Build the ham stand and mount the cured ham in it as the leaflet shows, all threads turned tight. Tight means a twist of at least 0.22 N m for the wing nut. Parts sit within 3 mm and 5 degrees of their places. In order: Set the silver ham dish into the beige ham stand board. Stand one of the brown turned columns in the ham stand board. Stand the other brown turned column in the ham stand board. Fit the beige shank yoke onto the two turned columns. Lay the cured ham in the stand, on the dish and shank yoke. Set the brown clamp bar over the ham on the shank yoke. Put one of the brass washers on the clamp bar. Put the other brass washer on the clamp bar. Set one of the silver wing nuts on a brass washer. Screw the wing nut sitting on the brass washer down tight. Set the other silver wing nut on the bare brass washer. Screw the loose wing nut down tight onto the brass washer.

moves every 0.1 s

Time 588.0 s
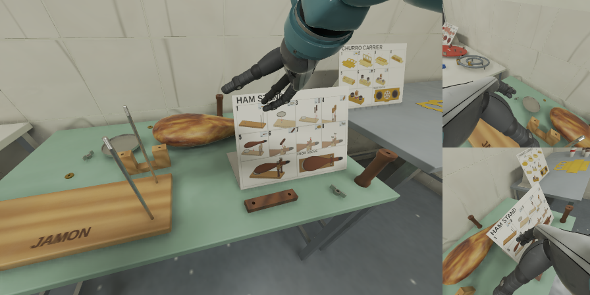C539 R511525323437566541576542549096t515488623i521606624m504606625e591499286 L407516289542558569589488456096t515512623i521394624m504394625e366520198 E491539

hold
L493501504501500502500t500494501i500506501m500506500
L483502510502499506500t500489501i500511501m500512500
L471505517503498510500t500489501i500512501m500512500
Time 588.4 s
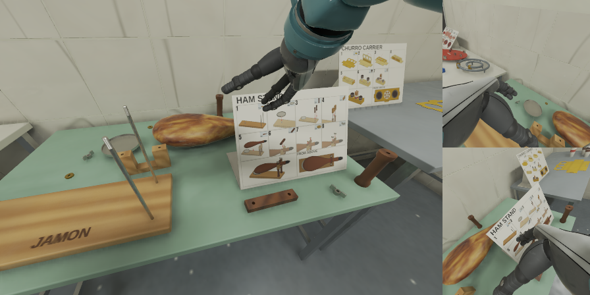C539 R511525323437566541576542549096t515488623i521606624m504606625e591499286 L404516291540559570589492456091t515506624i521401626m504399625e366523199 E491539

L462507521504496513500t500488500i500512500m500512500
L456510521504495514500t500488500i500511500m500512500
L454513519503494514500t500488500i500511500m500512500
L453517516501493513500t500487500i500511500m500512500e499552527
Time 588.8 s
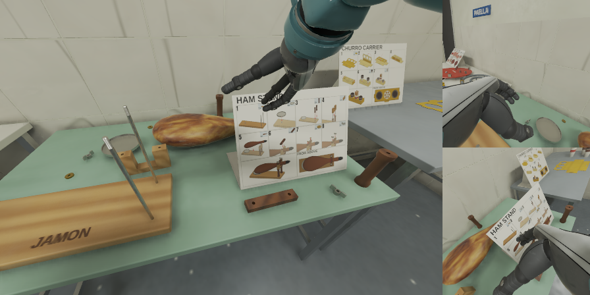C539 R511525323437566541576542549096t515488623i521606624m504606625e591499286 L386520300524561575591512461062t515492624i521415626m504415625e363539208 E491539

L453521511499491513500t500489500i500511500m500512500e503544517
L454525505498489512500t500490500i500512500m500512500e505538507
L454527501496489512500t500491500i500513500m500512500
L456529498494489511500t500491500i500506500m500505500
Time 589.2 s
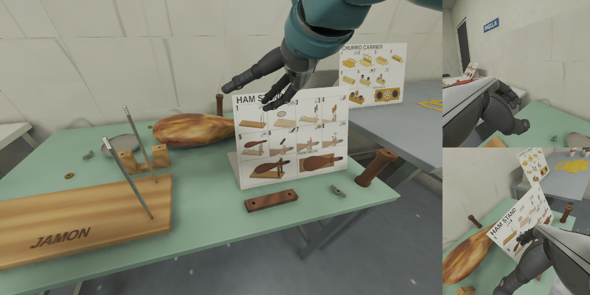C539 R511525323437566541576543549096t515488623i521606624m504606625e591499286 L364531303500567574592528474032t515478625i521432626m504431625e364556212 E491539

L458530493493488510500t500491500i500506500m500505500
L460532489492488510500t500497499i500504499m500502499
L462533486491488510500t501488496i500513497m500507498
L464534483490488509500t500500499i500501500m500501500
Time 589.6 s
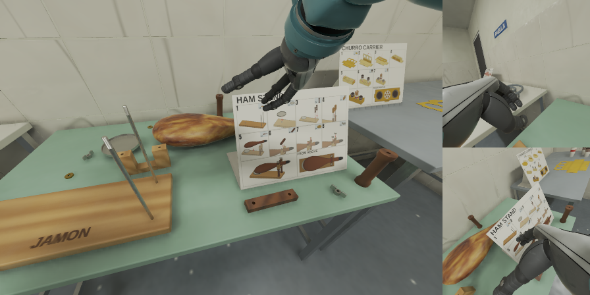C539 R511525323437566541576542549096t515488623i521606624m504606625e591499286 L348543299482573566591537484020t515471623i521438625m504435625e368567209 E491539

L466534481489488508500t501491498i500505498m500503499e507513485
L469534477488488508500t499505502i500495501m500499501e507510484
L471533474487488507500t500500501i500501500m500501500e507510484
L473534473486488506500t500492498i500505499m500504499e506508484
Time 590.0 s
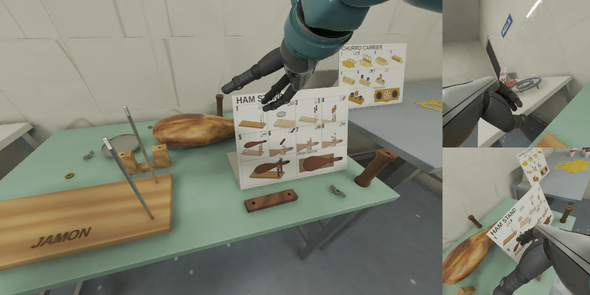C539 R511525323437566541576542549096t515488623i521606624m504606625e591499286 L332560287461580545588546493016t515469624i521439625m504436625e371573203 E491539

L474533472486488506500t500502501i500497501m500500501
L478528476489490506500
L485520483492493504500m500497501
L490513489494496502500
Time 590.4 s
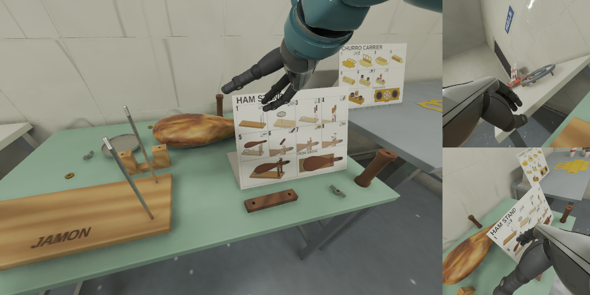C539 R511525323437566541576542549096t515488623i521606624m504606625e591499286 L324570278452582529586551497019t515470624i521436625m504436626e373576197 E491539

L494509493496497501500
L497505496498498501500
L498503498
L499501499
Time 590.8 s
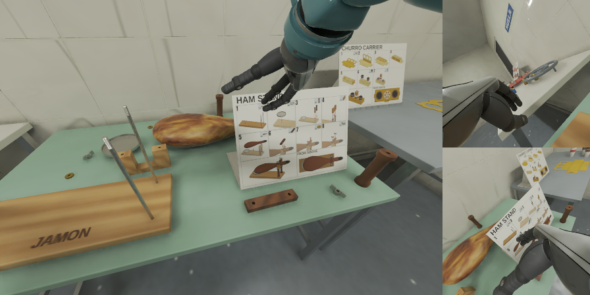C539 R511525323437566541576542549096t515488623i521606624m504606625e591499286 L322573276450583524585553498020t515471624i521436625m504436625e374576197 E491539

hold
hold
L501499502
L503491509503503500500
L505481518506507500500
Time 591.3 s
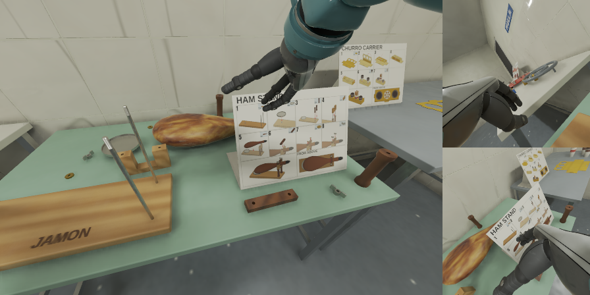C539 R511525323437566541576542549096t515488623i521606624m504606625e591499286 L323571278450583526585552497020t515471624i521436625m504436625e374576197 E491539

L507471526510511499500
L509466533512513499500e491487512
L510464536513513498500
L510465537514513496500
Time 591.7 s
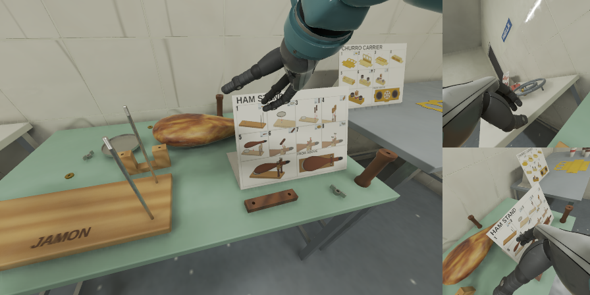C539 R511525323437566541576542549096t515488623i521606624m504606625e591499286 L327558291458578547585552491020t515471624i521436625m504436625e370571202 E491539

L511472535513510492500
L512480533512507488500
L512488530511504485500
L511493526510502484500e494482514
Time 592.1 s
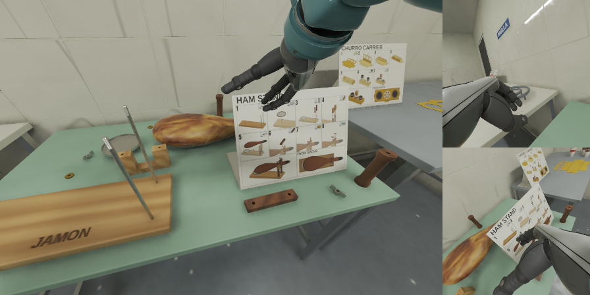C539 R511525323437566541576542549096t515488623i521606624m504606625e591499286 L332549306476573564591540490020t515471624i521436625m504435625e366563210 E491539

L511497523509501483500
L511499522508500482500
L512501522507499482500
L512502523506499482500
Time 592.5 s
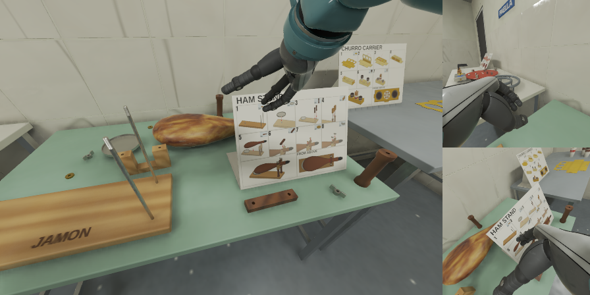C539 R511526323437566541576542549096t515488623i521606624m504606625e591499286 L338548316494569572598516493020t515471624i521436625m504435625e365559217 E491539

L514501523506499482500
L515501523506499482500
L516501523505498481500
L516501524505498481500
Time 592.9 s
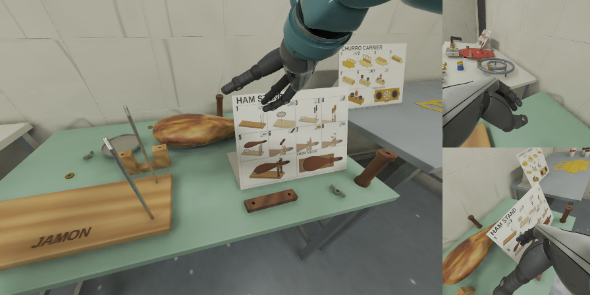C539 R511526323437566541576542549096t515488623i521606624m504606625e591499286 L345548326510563577599489495020t515471624i521436625m504435625e368562230 E491539

L517501524505498482500
L518502524504497482500
L519504524504497482500
L519507524504497482500
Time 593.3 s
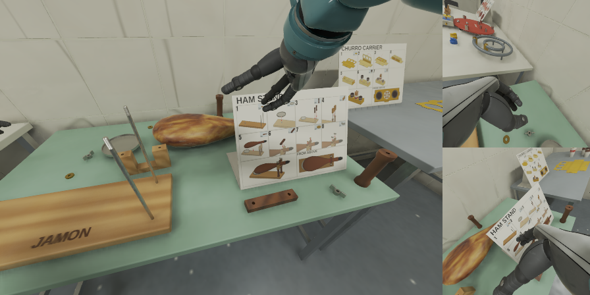C539 R511525323437566541576542549096t515488623i521606624m504606625e591499286 L353549336523553581593463497020t515471624i521436625m504435625e373564243 E491539

L519511523503496482500
L519515523502496481500
L519519523502495481500
L519524523502495482500
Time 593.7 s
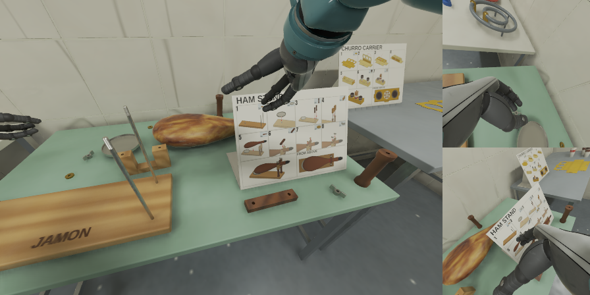C539 R511526323437566541576542549096t515488623i521606624m504606625e591499286 L361554346532542585580439501020t515471624i521436625m504435625e380567252 E491539

L519529523501494482500
L519533522500494482500
L519534519499493482500e514512510
L518533514496493483500
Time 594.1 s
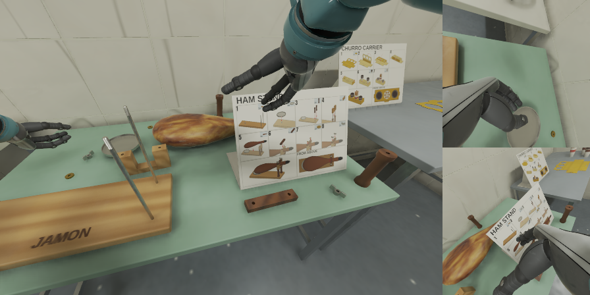C539 R511525323437566541576542549096t515488623i521606624m504606625e591499286 L369567355534533588560421507020t515471624i521436625m504435625e387572257 E491539

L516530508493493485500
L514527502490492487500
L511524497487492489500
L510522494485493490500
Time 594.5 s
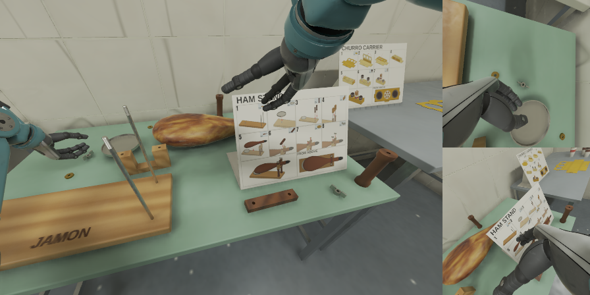C539 R511525323437566541576542549096t515488623i521606624m504606625e591499286 L375579357531539587542412524020t515471624i521436625m504435625e392573261 E491539

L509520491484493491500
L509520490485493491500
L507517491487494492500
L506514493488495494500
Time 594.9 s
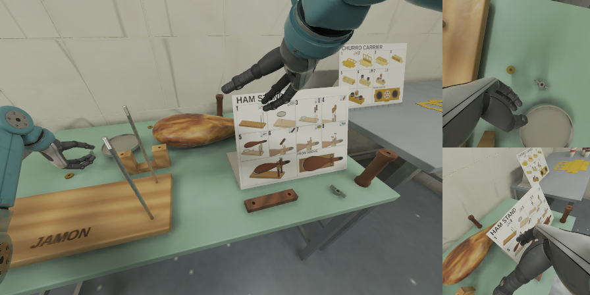C539 R511525323437566541576542549096t515488623i521606624m504606625e591499286 L379587353529552580527415546020t515471624i521436625m504435625e394572265 E491539

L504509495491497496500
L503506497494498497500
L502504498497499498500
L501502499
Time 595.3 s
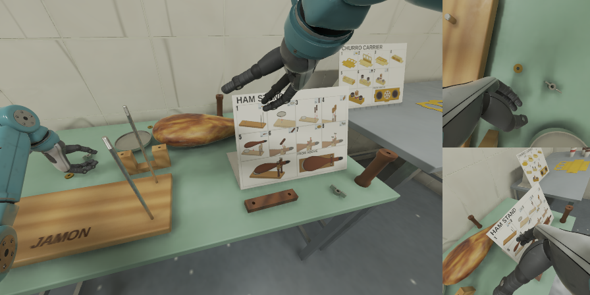C539 R511525323437566541576542549096t515488623i521606624m504606625e591499286 L380590351529558576522419554020t515471624i521436625m504435625e395570267 E491539

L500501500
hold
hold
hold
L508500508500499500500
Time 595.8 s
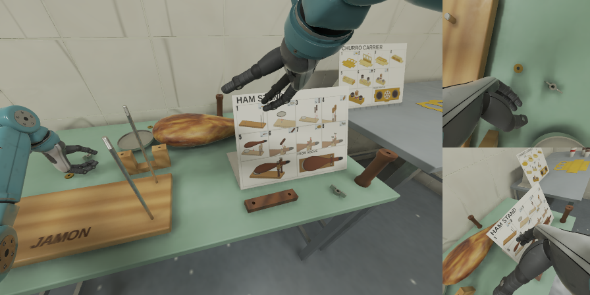C539 R511525323437566541576542549096t515488623i521606624m504606625e591499286 L380591351529559576521419555020t515471624i521436625m504435625e395570266 E491539

L517500516
L523500521500499500500
L523500523500498500500
L521504525
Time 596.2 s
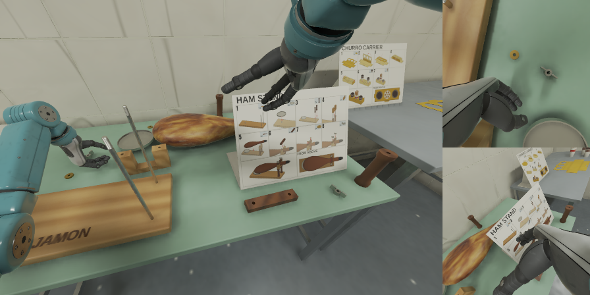C539 R511525323437566541576542549096t515488623i521606624m504606625e591499286 L388591359528559576520419555020t515471624i521436625m504435625e401567272 E491539

L517508525
L512510522
L508509518
L506507514
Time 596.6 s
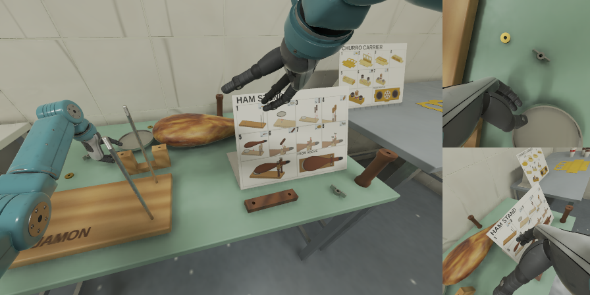C539 R511525323437566541576542549096t515488623i521606624m504606625e591499286 L394595368527559576520419555020t515471624i521436625m504435625e408560278 E491539

L504506511
L502504506
hold
hold
Lt500496500i500503500m500502500
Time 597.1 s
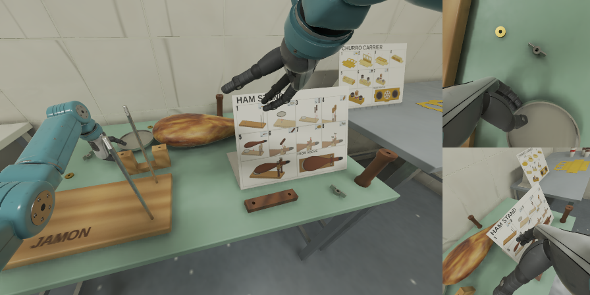C539 R511525323437566541576542549096t515488623i521606624m504606625e591499286 L395596371527559576520419555020t515471624i521436625m504436625e410556280 E491539

Lt500494500i500505500m500505500
Li500506500
Lt500495500i500501500m500499500
Lt500495500m500498500
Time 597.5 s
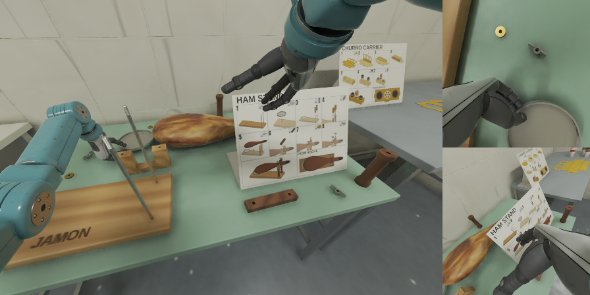C539 R511525323437566541576542549096t515488623i521606624m504606625e591499286 L395596371527559576520419555011t515465625i521440626m504439625e410556280 E491539

Lt500495500
Lt500495500
L500499500499500500500t500495500
Lt500497499i500505499m500502500
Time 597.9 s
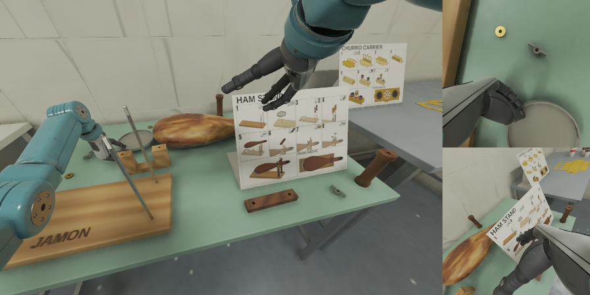C539 R511525323437566541576542549096t515488623i521606624m504606625e591499286 L395596371527559576520419556007t516459625i521438626m504437626e410555281 E491539

Lt501488495i499511496m500505498
Lt502478489i499519493m500509496
Lt504471484i499522490m500511495
Li499521491
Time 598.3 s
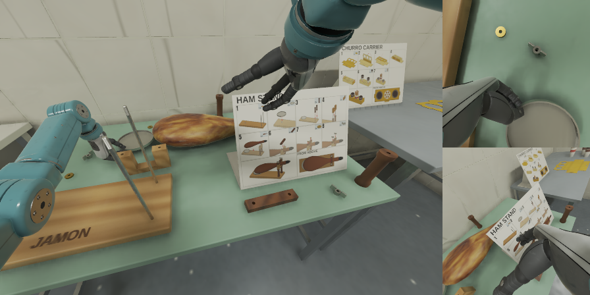C539 R511525323437566541576542549096t515488623i521606624m504606625e591499286 L395596371527559576520419556000t516455623i523441625m504439625e410555281 E491539

Lt503475486i497522490
Lt502476487m501511495
hold
hold
hold
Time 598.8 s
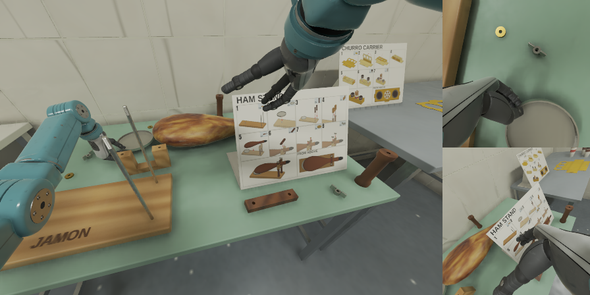C539 R511525323437566541576542549096t515488623i521606624m504606625e591499286 L395596371527559576520419556000t516454622i521440625m504439625e410555281 E491539

L500499500501500500500
L500493500507500498500
L499487499512500496500
L499483498515500495500
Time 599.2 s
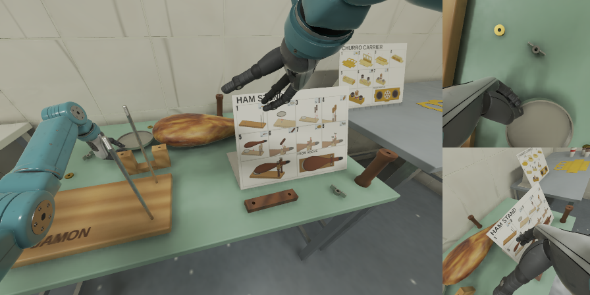C539 R511525323437566541576542549096t515488623i521606624m504606625e591499286 L395594371529552581517414549000t516454622i521440625m504439625e408562277 E491539

L499480499517500494500
L499481499517500494500
L499481499516500494500e492519485
L500488499510500496500
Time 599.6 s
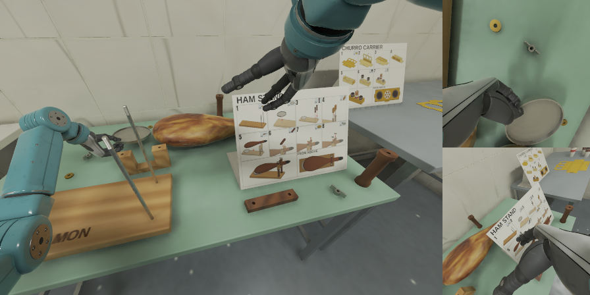C539 R511525323437566541576542549096t515488623i521606624m504606625e591499286 L395585371532530590510405528000t516454622i521441625m504440624e404573271 E491539

hold
hold
L500499500
Lt503477488
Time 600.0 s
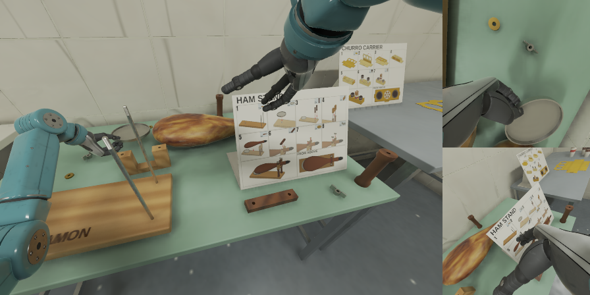C539 R511525323437566541576542549096t515488623i521606624m504606625e591499286 L395584371532527591509404526000t516454622i521441625m504440624e404573270 E491539

L500498500502500500500
L499499499
L490498492501499500500
L480496485501498499500
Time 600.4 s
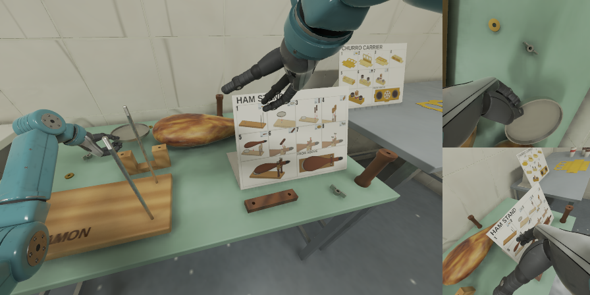C539 R511525323437566541576542549096t515488623i521606624m504606625e591499286 L394584371532526591509404525000t516454622i521441625m504440624e403574269 E491539

L470495478501497499500
L464495473501496500500
L461494470501496500500
L460494470501496500500
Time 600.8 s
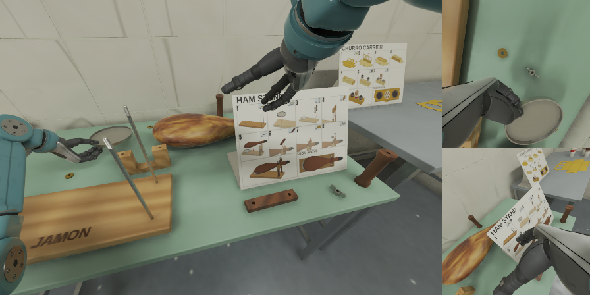C539 R511525323437566541576542549096t515488623i521606624m504606625e591499286 L379582360527526593507403525000t516454622i521441625m504440624e396577263 E491539

L460494470501495499500
L459493470501495499500
L459494469500496500500
L459494470501496500500
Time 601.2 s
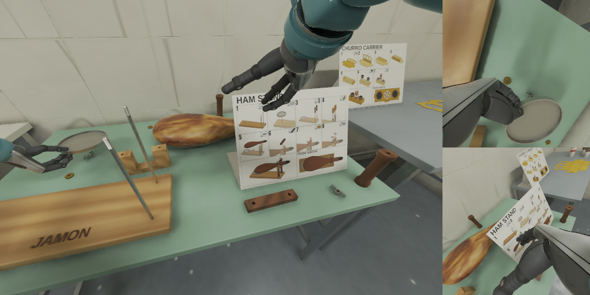C539 R511525323437566541576543549096t515488623i521606624m504606625e591499286 L361580347521526594505403525000t516454622i521441625m504440624e388577255 E491539

L460494470501495500500
L460493470501495500500e482494481
L460494470500495500500e482491481
L462494472501496499500
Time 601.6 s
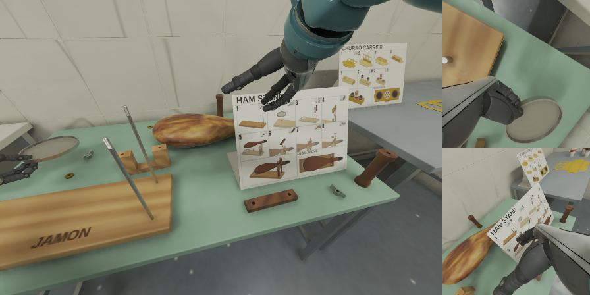C539 R511525323437566541576543549096t515488623i521606624m504606625e591499286 L346578336515526595504403526000t516454622i521441625m504440624e381574247 E491539

L468494476501496500500
L475496481501497500500
L486498489
L495498496
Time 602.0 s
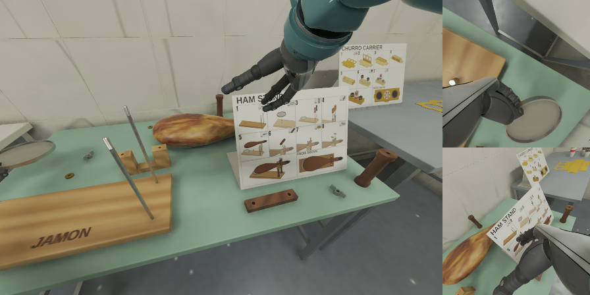C539 R511526323437566541576542549096t515488623i521606624m504606625e591499286 L333577327510526596502403526000t516454622i521441625m504440624e377571243 E491539

hold
hold
L500499500t503478489i499522490
B499497503
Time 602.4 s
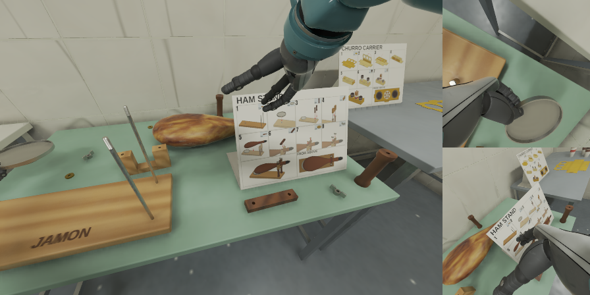C539 R511525323437566541576542549096t515488623i521606624m504606625e591499286 L333577327510526596502403526000t516454622i520441625m504440624e377571243 E491539

B498487511
B497474522
B495461533
B494451542
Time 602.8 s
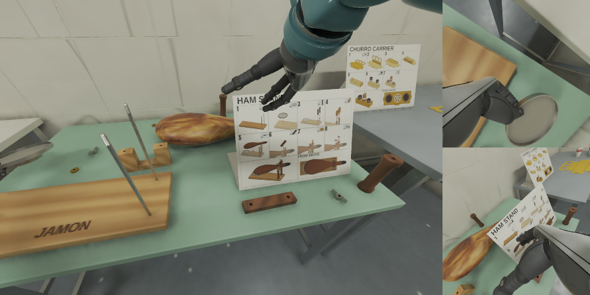C539 R511526323437567541577542549096t515488623i521606624m504606625e591499286 L333577327510526596502403526000t516455623i516441624m504442624e377571243 E491539

B493444548
Lt502477488i504523490m500507497 B493440551
B493440551
B494444549
